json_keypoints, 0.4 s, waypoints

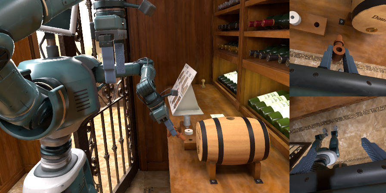R 286 -238 420, 0 0 -100, 0 -100 0, 110. L 422 119 115, 48 0 -88, 1 -100 1, 25. Base. Camera 398 -764 502, -9 96 -26, 100 8 -6
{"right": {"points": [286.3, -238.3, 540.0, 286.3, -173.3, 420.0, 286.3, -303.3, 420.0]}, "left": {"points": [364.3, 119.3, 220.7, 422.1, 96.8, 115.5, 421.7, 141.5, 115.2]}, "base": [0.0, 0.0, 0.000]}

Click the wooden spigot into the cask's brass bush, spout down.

{"left": {"points": [314.5, 68.7, 170.8, 415.7, 58.8, 106.4, 415.5, 78.8, 106.2]}, "base": [-0.2, 0.0, 0.000]}
